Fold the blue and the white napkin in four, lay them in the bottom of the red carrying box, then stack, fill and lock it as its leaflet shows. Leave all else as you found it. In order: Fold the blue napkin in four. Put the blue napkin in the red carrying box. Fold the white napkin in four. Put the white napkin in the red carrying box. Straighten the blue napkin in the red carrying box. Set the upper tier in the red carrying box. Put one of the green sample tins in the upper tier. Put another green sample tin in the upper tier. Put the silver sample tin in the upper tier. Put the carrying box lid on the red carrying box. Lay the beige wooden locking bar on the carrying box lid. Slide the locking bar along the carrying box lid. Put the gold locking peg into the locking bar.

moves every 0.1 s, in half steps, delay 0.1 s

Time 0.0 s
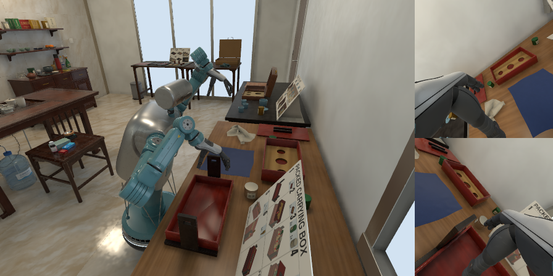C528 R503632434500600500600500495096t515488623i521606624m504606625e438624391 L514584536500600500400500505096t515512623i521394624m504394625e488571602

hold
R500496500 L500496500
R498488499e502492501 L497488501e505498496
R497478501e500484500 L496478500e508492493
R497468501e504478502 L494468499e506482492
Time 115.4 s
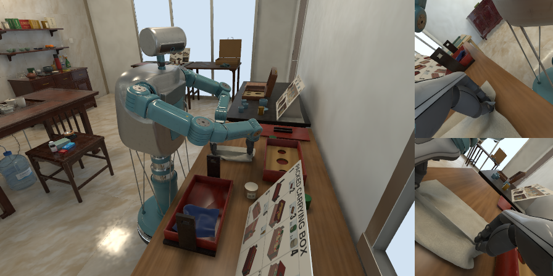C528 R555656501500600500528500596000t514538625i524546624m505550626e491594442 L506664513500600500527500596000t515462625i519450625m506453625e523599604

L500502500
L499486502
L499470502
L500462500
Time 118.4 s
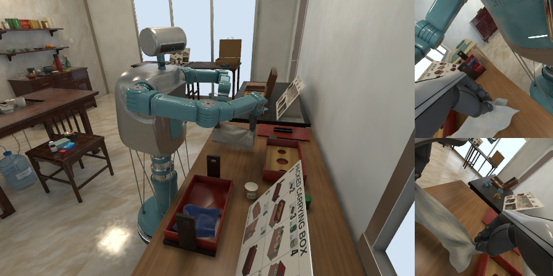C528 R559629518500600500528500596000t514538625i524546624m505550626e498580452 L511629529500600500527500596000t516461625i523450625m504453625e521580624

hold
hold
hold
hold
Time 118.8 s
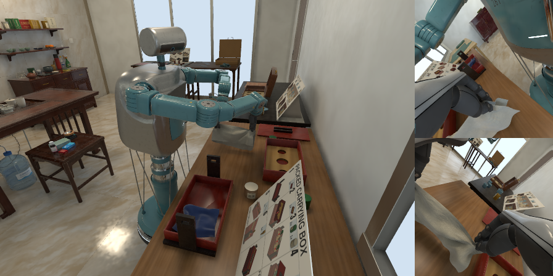C528 R559629518500600500528500596000t514538625i524546624m505550626e498580452 L511629529500600500527500596000t516461625i523450625m504453625e521580623

hold
hold
hold
hold
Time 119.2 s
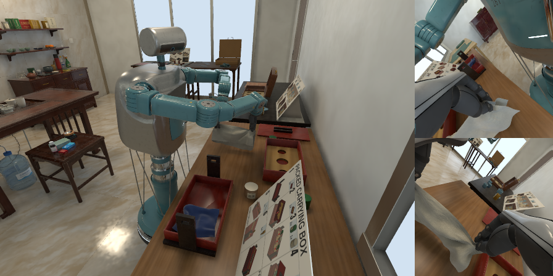C528 R559629518500600500528500596000t514538625i524546624m505550626e498580452 L511629529500600500527500596000t516461625i523450625m504453625e521580623

hold
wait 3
R497516489501500498500 L498516490503500499500
R493534478504500497500 L495532479505500498500e515508472
R492546469505500498500 L492546471508500497500
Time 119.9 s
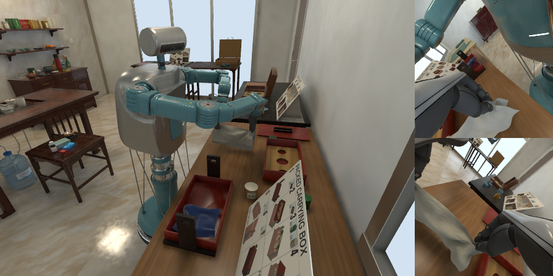C528 R559631517501600501528499596000t514538625i524546624m505550626e498580451 L511631528500600501527499596000t516461625i523450625m504453625e521580623

R491550466508500497500 L492550469508500497500
R489554460511500497500 L488554462511500497500
R488558453514500498500e471542456 L486556454513500498500
R485558442517500498500 L484556444515500497500
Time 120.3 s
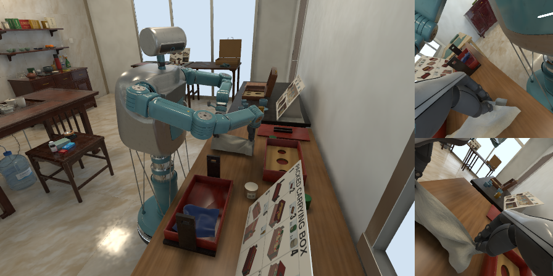C528 R557642510503600507528492596000t514538625i524546624m505550626e494588444 L509642521502600508527492596000t516461625i523450625m504453625e525585612

R481556436518500496500 L483554437519500494500
R480550431521500495500 L480550431522500493500
R478546425523500494500 L478544425522500493500
R479540424521500495500 L478538425519500494500e494510382
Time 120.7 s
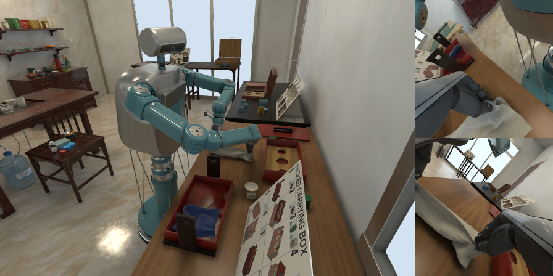C528 R553653497506597522527478594000t514538625i524546624m505550626e485598433 L505653508505597523527477593000t516461625i523450625m504453625e529591591

R478532425518500496500 L478532425518500496500
R479526428515500497500 L479526428515500497500
R480522431515498497500 L480520431513500496500
R484516440513498498500 L484516440509500496500e469516425
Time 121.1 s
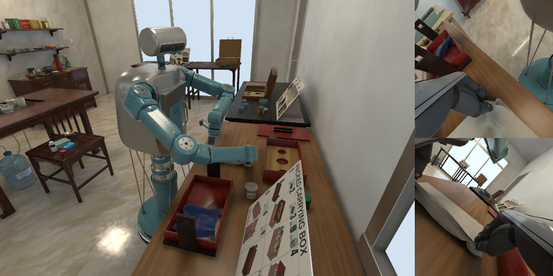C528 R549660481509594534526465590000t514538625i524546624m505550626e476606427 L501660493508593535526464590000t516461625i523450625m504453625e526593567

R486512452508500497500 L486512452508500497500e468522445
R493508474 L491506475e480518469
R497502492502500501500
hold
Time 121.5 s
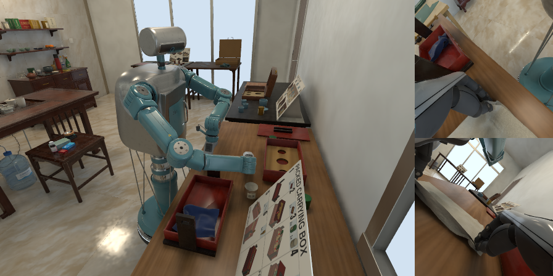C528 R546662473510591539525459588000t514538625i524546624m505550626e471609424 L498662485509591540525459588000t516461625i523450625m504453625e520596555

L502500501
hold
hold
R503482515495500502500 L504480513493500501500
R507460531489500503500e511470488 L508460529487500502500
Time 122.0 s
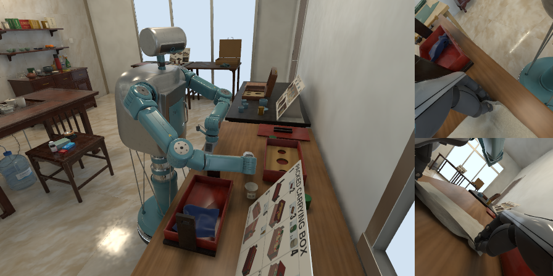C528 R547662473510591540526459588000t514538625i524546624m505550626e472609424 L499662485509591540525459588000t516461625i523450625m504453625e520596555

R512444542485500503500e520458488 L512446542485500503500
R513440549482500504500 L513440549484500505500
R515436558482500504500 L514436555482500504500
R516434565482500504500 L517436563482500504500
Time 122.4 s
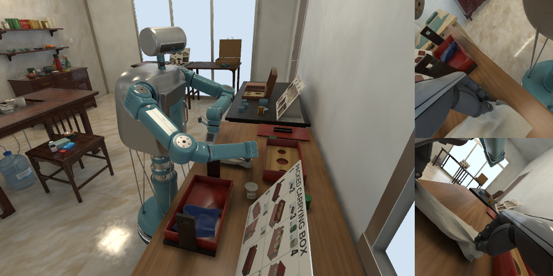C528 R548652481507595530527469591000t514538625i524546624m505550626e475602423 L501651492507595530526469592000t516461625i523450625m504453625e526593568

R519436571481500506500 L519438571482500504500
R521438576481500506500 L521438576481500506500
R523446582482500504500e555444554 L522446584483500507500
R523454586483500502500 L523456586484500505500
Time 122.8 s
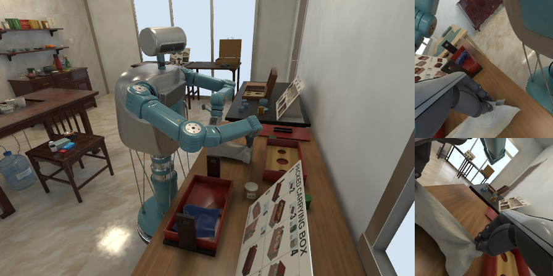C528 R552638495504599517528483595000t514538625i524546624m505550626e485591429 L504638506505599516527484595000t516461625i523450625m504453625e529589590

R524464589486500502500 L522466588487500504500
R524476589489500503500 L522476588489500503500
R523484582490500502500 L523484582492500503500
R521488576492500503500 L519490575492500503500
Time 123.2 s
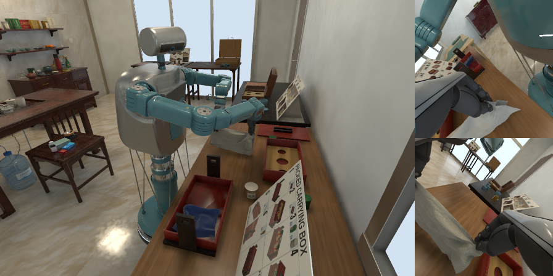C528 R557631513501600506528494596000t514538624i524546624m505550626e496583444 L509630524502600505527495596000t516461625i523450625m504453625e523586616

R519490564493500501500 L516492565495500502500
R513492552496500500500 L513494552496500503500
R508496529 L508496529497500501500
R504498509498500499500
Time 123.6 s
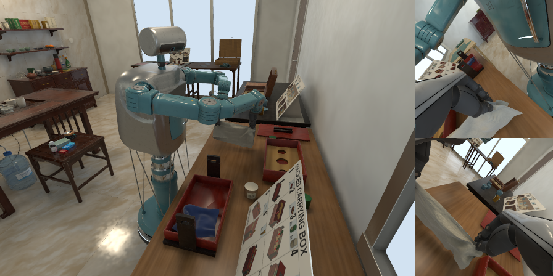C528 R561628527500600500528500596000t514538624i524546624m505550626e500579460 L512628538500600500527500596000t516461625i523450625m504453625e514583632

hold
L501500498502500501500
hold
hold
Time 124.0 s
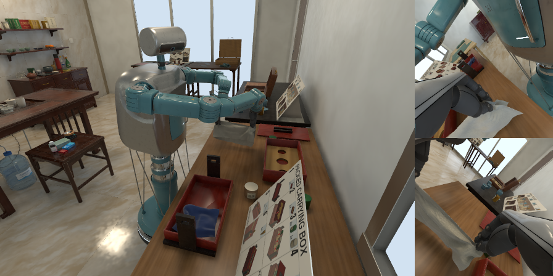C528 R561628528500600500528500596000t514538624i524546624m505550626e500579462 L513628539500600500527500596000t516461625i523450625m504453625e513583633

hold
hold
hold
hold
